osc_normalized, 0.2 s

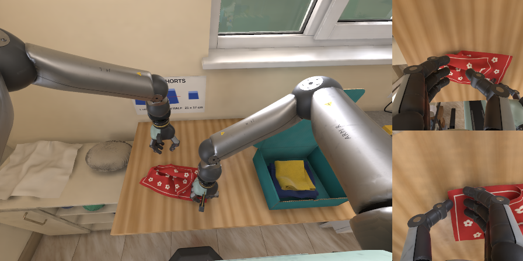R 379 -52 17, 1 5 -100, 20 98 5, 18, tips 0 -17 143, 23 18 145, 0 18 145, -23 18 146. L 545 99 148, -1 3 -100, -19 -98 -2, 27, tips 0 24 145, 23 -22 147, 0 -21 147, -23 -22 147. Base. Camera 134 -5 715, 66 -4 -75, -6 -100 0

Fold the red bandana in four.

[0.002, 0.005, 0.000, 0.009, -0.011, 0.001, 0.86, 0.000, 0.026, -0.005, 0.000, -0.019, -0.001, 0.000, -0.017, 0.000, 0.000, -0.017, 0.000, 0.001, 0.002, -0.001, 0.000, 0.000, 0.000, 0.57, 0.000, 0.000, 0.000, 0.000, 0.000, 0.000, 0.000, 0.000, 0.000, 0.000, 0.000, 0.000, 0.000, 0.000, 0.000]
